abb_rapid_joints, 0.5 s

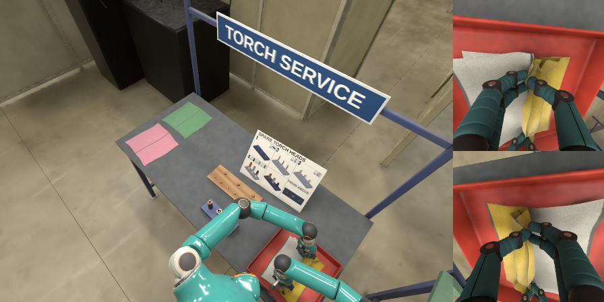R joints 93 37 -88 122 85 -90 15, 300 -81 888, 0 -24 -97, 1 97 -24, 0, tips 0 -5 142, 12 7 144, -12 6 145. L joints 88 23 -75 75 -91 72 -23, 478 -84 889, -1 -25 -97, -1 -97 25, 0, tips 0 6 146, 12 -8 147, -12 -6 148. Torso joints 482. Base. Camera 2 -3 2166, 41 41 -82, 70 -72 0
T_ROB_R: MoveAbsJ [92.6,37.1,-87.6,121.9,85.4,-90.2,14.8], vmax, fine, tool0;
T_ROB_R: g_MoveTo 0.0;
T_ROB_R: Set_thumb [0.0,-5.1,142.4];
T_ROB_R: Set_index [11.5,7.2,144.5];
T_ROB_R: Set_middle [-11.5,6.3,144.8];
T_ROB_L: MoveAbsJ [87.9,23.0,-74.6,75.0,-91.3,71.8,-22.6], vmax, fine, tool0;
T_ROB_L: g_MoveTo 0.0;
T_ROB_L: Set_thumb [0.0,6.3,145.9];
T_ROB_L: Set_index [11.5,-7.8,147.4];
T_ROB_L: Set_middle [-11.5,-6.4,147.7];
Set_torso [482.2];
Set_base [0.0,0.0,0.0];

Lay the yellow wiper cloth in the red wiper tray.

T_ROB_R: MoveAbsJ [96.1,36.2,-85.8,121.2,89.7,-91.1,15.2], vmax, fine, tool0;
T_ROB_R: Set_thumb [0.0,11.6,132.7];
T_ROB_R: Set_index [11.5,-7.1,137.5];
T_ROB_R: Set_middle [-11.5,-8.0,137.7];
T_ROB_L: MoveAbsJ [89.3,26.0,-73.2,78.0,-89.7,73.8,-22.1], vmax, fine, tool0;
T_ROB_L: g_MoveTo 0.2;
T_ROB_L: Set_thumb [0.0,-20.9,129.6];
T_ROB_L: Set_index [11.5,14.8,136.5];
T_ROB_L: Set_middle [-11.5,16.2,136.0];
Set_base [0.0,-0.1,0.0];
